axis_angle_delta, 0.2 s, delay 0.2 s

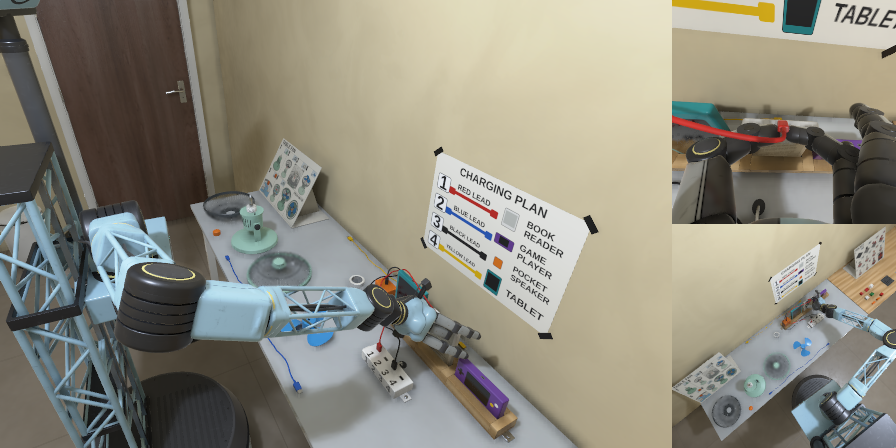R 809 -414 163, 86 3 -51, 6 -100 5, 5, tips 0 -17 158, 30 94 176, 0 11 162, -30 95 176. Base. Camera 205 -1011 940, 36 78 -52, 91 -41 2

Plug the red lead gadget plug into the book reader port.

position: -0.2 0.0 0.5; rotation: 0.12 0.39 0.91 0.1; gripper: 0.0; thumb: 0.0 1.0 -0.7; index: 0.0 -0.2 0.1; middle: 0.0 -1.4 -0.8; ring: 0.0 -0.3 0.1
base: 0.0 0.0 0.0
